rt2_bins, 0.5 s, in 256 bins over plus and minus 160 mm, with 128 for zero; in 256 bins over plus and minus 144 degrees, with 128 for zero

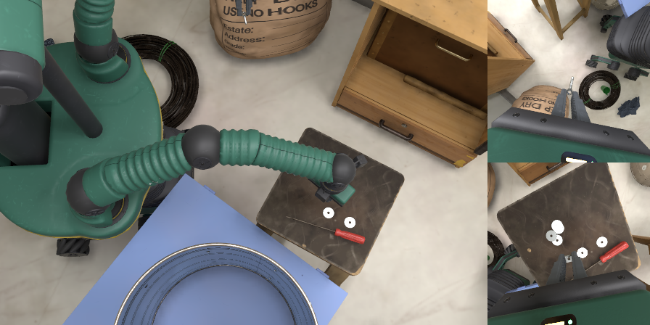R 644 -183 655, 4 2 -100, 71 -70 1, 16. L 445 326 775, 0 0 -100, -100 -7 0, 13. Base. Camera 403 -496 2012, 2 29 -96, 100 -5 0

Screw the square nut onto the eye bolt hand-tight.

0 123 122 158 130 125 130 255 128 126 128 128 128 128 254 128 128 128
